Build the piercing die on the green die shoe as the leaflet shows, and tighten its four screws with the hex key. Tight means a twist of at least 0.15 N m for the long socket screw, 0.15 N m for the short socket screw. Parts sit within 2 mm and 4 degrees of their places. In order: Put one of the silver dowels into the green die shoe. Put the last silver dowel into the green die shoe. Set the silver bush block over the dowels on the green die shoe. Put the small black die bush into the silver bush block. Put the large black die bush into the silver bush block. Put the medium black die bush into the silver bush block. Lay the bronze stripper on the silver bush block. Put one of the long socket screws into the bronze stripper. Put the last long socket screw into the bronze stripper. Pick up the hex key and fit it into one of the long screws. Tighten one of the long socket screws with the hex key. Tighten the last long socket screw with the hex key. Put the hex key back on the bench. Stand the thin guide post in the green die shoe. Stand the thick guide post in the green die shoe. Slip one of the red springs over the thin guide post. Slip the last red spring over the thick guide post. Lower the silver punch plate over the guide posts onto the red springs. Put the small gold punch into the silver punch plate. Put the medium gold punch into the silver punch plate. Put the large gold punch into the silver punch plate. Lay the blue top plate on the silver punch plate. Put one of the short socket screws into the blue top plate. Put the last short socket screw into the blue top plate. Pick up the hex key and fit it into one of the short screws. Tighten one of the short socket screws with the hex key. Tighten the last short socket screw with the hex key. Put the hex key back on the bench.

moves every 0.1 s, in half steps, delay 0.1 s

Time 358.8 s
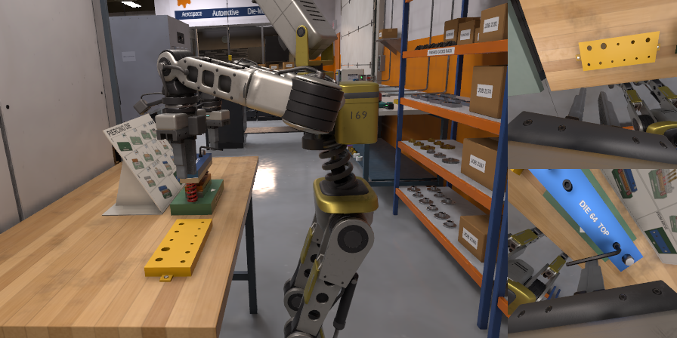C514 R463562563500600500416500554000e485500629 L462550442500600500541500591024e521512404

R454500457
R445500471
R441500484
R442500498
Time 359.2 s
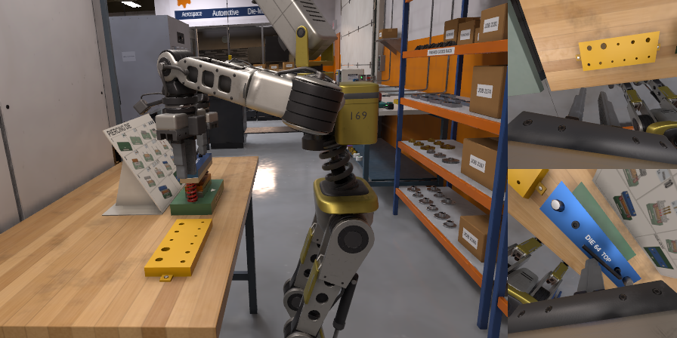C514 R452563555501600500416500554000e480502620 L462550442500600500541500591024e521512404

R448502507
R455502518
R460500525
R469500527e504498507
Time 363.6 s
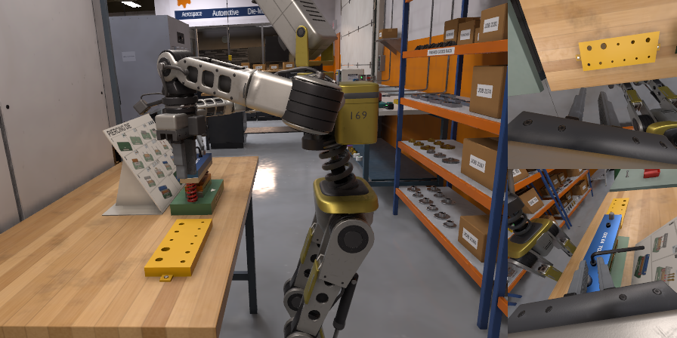C514 R450563573534552422408500460018e498531644 L462550442500600500541500591024e521512404

R505508487
hold
hold
R500500500500500500482
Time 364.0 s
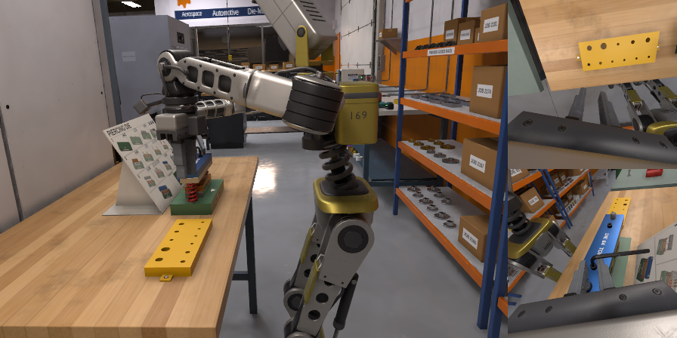C514 R451564571534552422409500460018e498532644 L462550442500600500541500591024e521512404

hold
hold
hold
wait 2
R498478502
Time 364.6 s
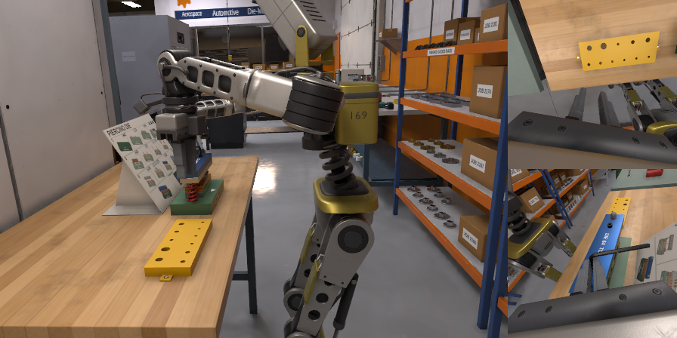C514 R451564571535552422409500459006e498532644 L462550442500600500541500591024e521512404

R499456504502502500500
R498444521510506498500
R498448537520512496500
R497474550527516494500e514460517
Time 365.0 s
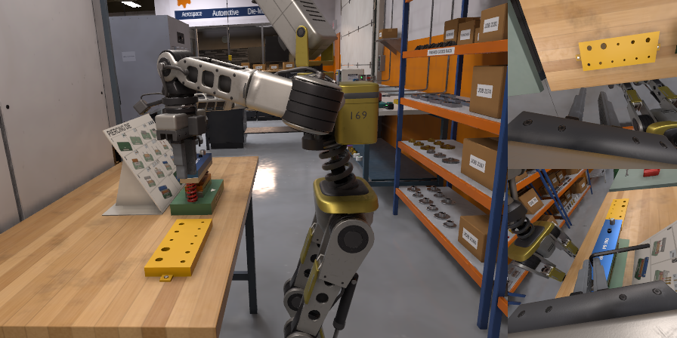C514 R451554575532558425407504464006e499526646 L462550442500600500541500591024e521512404

R496502558529516494500
R495520562531518493500
R495530562531518493500
R497532560531518493500
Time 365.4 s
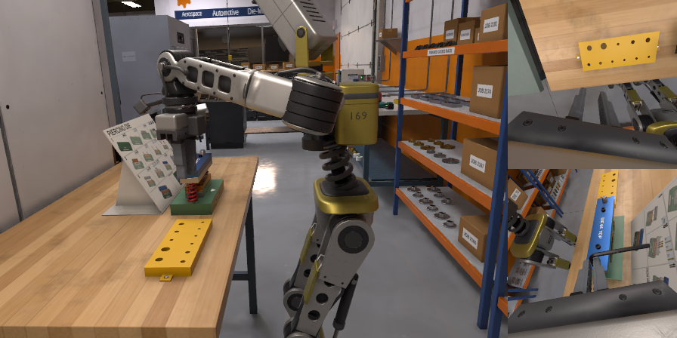C514 R450556588526572436403516479006e503522649 L462550442500600500541500591024e521513404

R497534562533520493500
R498532564533518493500
R498530564531518493500e512488508
R497530562532518495500e512486508
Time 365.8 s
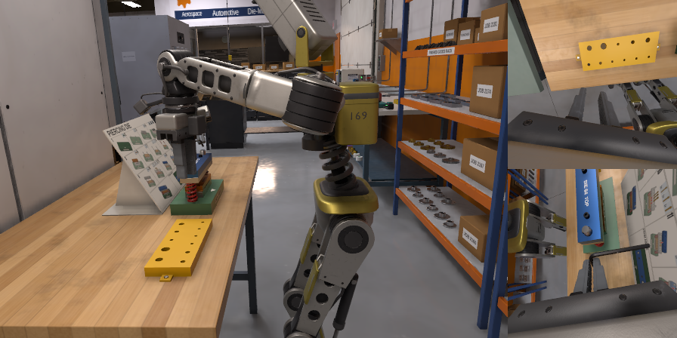C514 R449563602522584451403524498006e506520651 L462550442500600500541500591024e521512404

R497532562534518495500e507490505
R498532564533518493500e505494503
R498530564531518493500
R498528564531518493500
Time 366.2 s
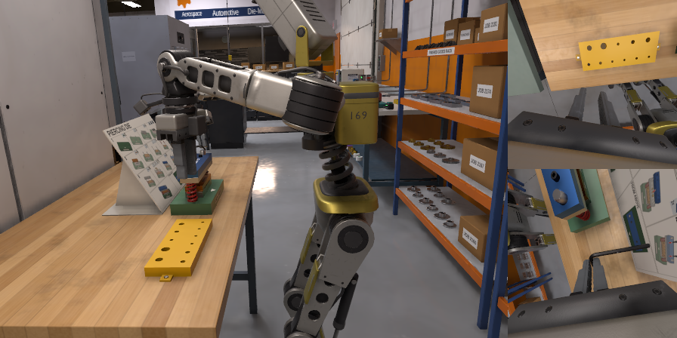C514 R449570615521593470405527518006e507518652 L462550442500600500541500591024e521512404

R500528564533520493500
R500528564533520493500
R500530564531518493500
R500528564532518495500
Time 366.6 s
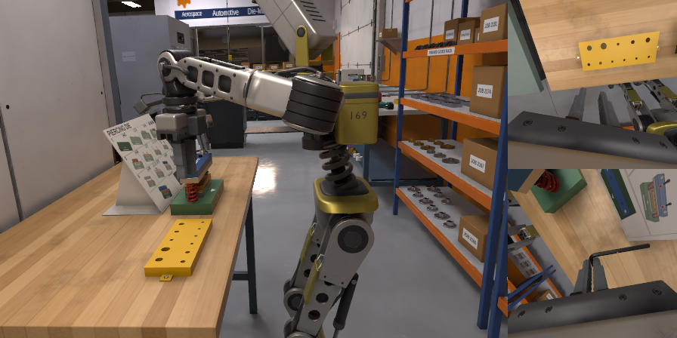C514 R449576629523597489411525537006e506518651 L462550442500600500541500591024e521512404

R500528564532518495500
R500526564531518493500e486498493
R500526564533518493500e483498489
R500526564533518493500e485500489
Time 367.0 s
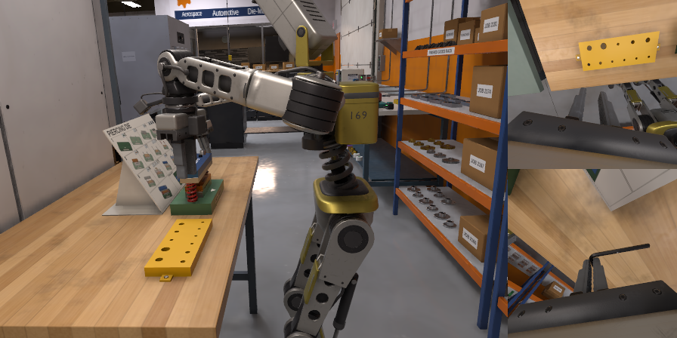C514 R449582643528596509418519555006e504518650 L462550442500600500541500591024e521512404

R502526563531518493500
R500524564532518495500
R501528561531518493500
R500536557529516494500
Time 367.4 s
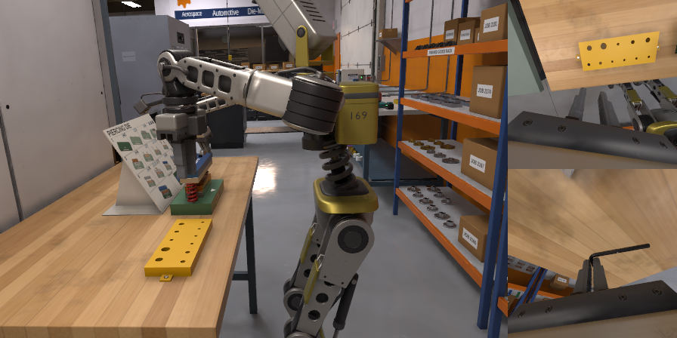C514 R449588657535590526428508569006e499521647 L462550442500600500541500591024e521512404

R501542549525514494500
R501544531518508498500
R501540514508504500500
R501524504
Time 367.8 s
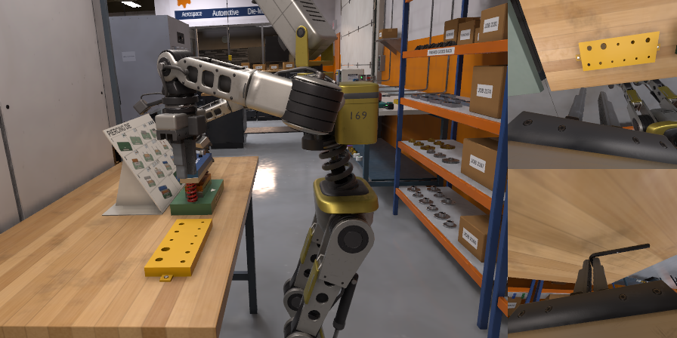C514 R449597664540585535433500574006e495526643 L462550442500600500541500591024e521512404

R500508500500500500500
hold
hold
R500504500500502500500
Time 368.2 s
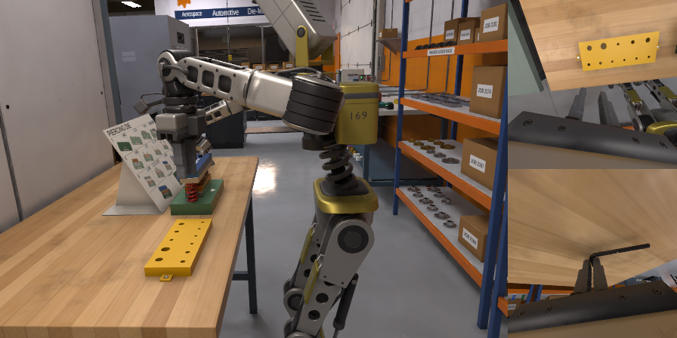C514 R449598664540585535433500574006e495527642 L462550442500600500541500591024e521512404

R500510500
R500512500500504500500
R500512500
hold
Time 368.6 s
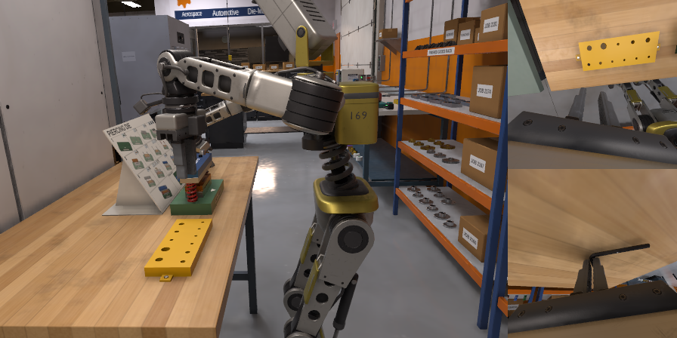C514 R449601665541585534435500576006e494528641 L462550442500600500541500591024e521512404

hold
hold
R500500500500500500512
hold
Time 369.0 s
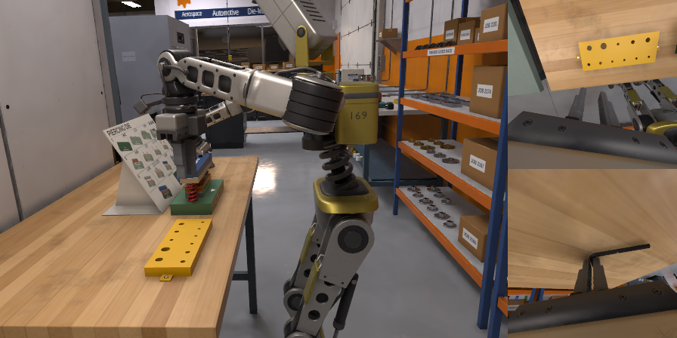C514 R449601664541585535435500576018e494528641 L462550442500600500541500591024e521512404

hold
hold
R500488500
R502466498498502500500
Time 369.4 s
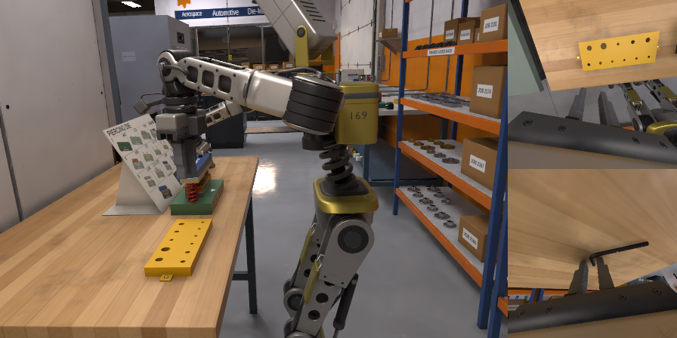C514 R449600664541584535435500576018e494528641 L462550442500600500541500591024e521512404

R512444487497506505500
R527430472493512514500e552450548
R540422458490516521540e572450558
R548420448487520523540
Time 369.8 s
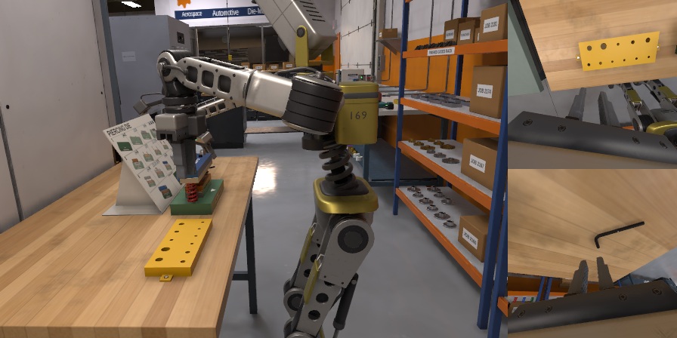C514 R454586659535589528441498581029e505519650 L462550442500600500541500591024e521512404

R551422444485522524531
R553422443485524526500
R553420441485524526500
R553420441485522524500
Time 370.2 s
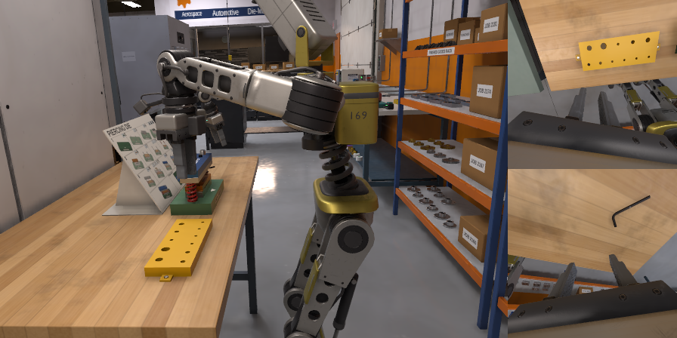C514 R465569647520597514455496589060e524515659 L462550442500600500541500591024e521512404

R549422444485522524500
R546428449487522523500
R538440457488518519500
R528454467490512512500
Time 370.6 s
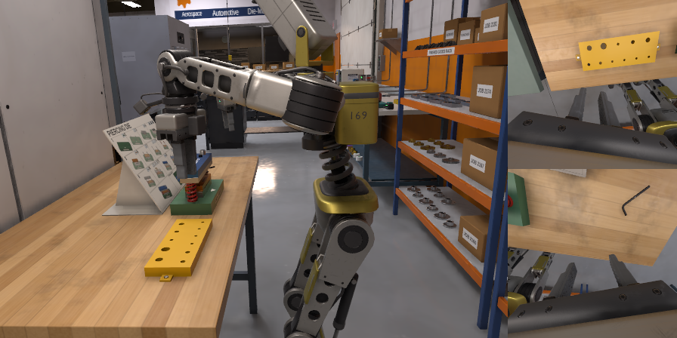C514 R475554636503600503470498595060e538515662 L462550442500600500541500591024e521512404

R518472480493508508500
R508488492
hold
hold
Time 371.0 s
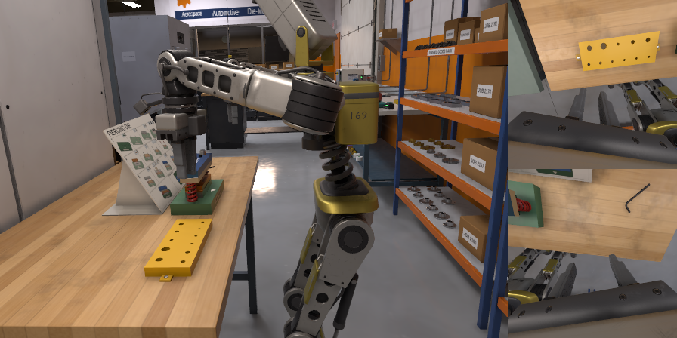C514 R477550634500600500473499596060e540515662 L462550442500600500541500591024e521512404

hold
hold
hold
hold
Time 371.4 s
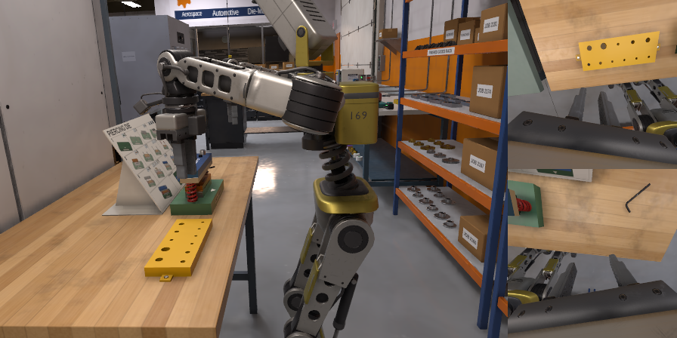C514 R477550634500600500473500596060e540515662 L462550442500600500541500591024e521512404

hold
hold
hold
hold
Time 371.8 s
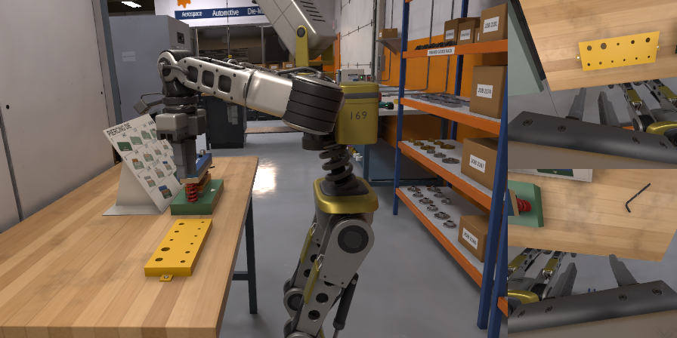C514 R477550634500600500473500596060e540515662 L462550442500600500541500591024e521512404

done
